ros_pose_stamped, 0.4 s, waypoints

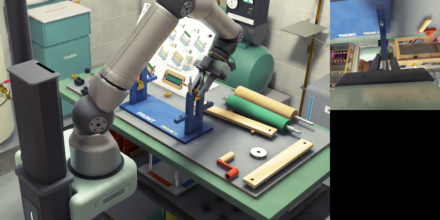R 426 -39 168, -69 0 -72, 0 -100 0, 26. Base. Camera -645 -963 904, 62 61 -50, 71 -70 2
pose: {position: {x: 0.4255, y: -0.0394, z: 0.1685}, orientation: {x: -0.928, y: 0.000, z: 0.373, w: 0.001}}
gripper: {position: 0.0257}
base: {forward: 0.0000, left: 0.0000, turn_left: 0.000}

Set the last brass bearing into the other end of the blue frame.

pose: {position: {x: 0.4253, y: -0.0392, z: 0.1221}, orientation: {x: -0.928, y: 0.000, z: 0.373, w: 0.001}}
gripper: {position: 0.0000}
base: {forward: 0.0000, left: -0.0004, turn_left: 0.000}
